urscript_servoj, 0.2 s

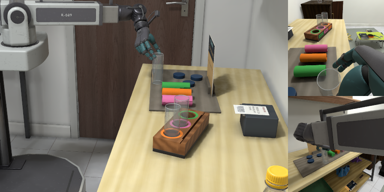R joints -16 88 55 -50 -88 143, 643 -2 138, 56 -23 -80, -38 -93 0, 64, tips 15 7 122, 24 85 123, 7 86 123, -9 32 78, -18 32 70. Torso joints 609. Base. Camera 605 -1795 668, 0 93 -38, 100 1 2
servoj([-0.2843, 1.5336, 0.055, -0.8793, -1.5433, 2.4951])
rq_move(81)
set_thumb([0.015, 0.007, 0.122])
set_index([0.024, 0.085, 0.123])
set_middle([0.007, 0.086, 0.123])
set_ring([-0.009, 0.032, 0.078])
set_little([-0.018, 0.032, 0.070])
set_torso([0.609])
set_base([0.000, 0.000, 0.0000])

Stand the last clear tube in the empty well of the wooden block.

servoj([-0.2788, 1.5193, 0.058, -0.8784, -1.5290, 2.5020])
rq_move(100)
set_thumb([0.015, 0.010, 0.122])
set_index([0.024, 0.079, 0.123])
set_middle([0.007, 0.081, 0.123])
set_ring([-0.009, 0.031, 0.077])
set_base([0.000, 0.000, 0.0005])
